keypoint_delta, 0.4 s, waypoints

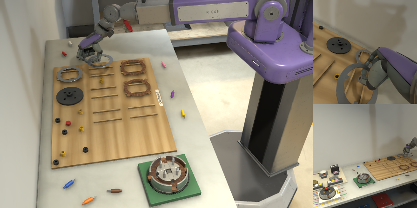R -273 923 1281, 2 98 -21, -99 0 -11, 0, tips 18 33 104, 19 60 104, 7 33 75, -8 29 69, -17 31 60. Base. Camera 1847, 0 67 74, 100 0 0

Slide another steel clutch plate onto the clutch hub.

R530430431500500498500500498t499502498i500496498m500500500r500500498l500500502 B500500501
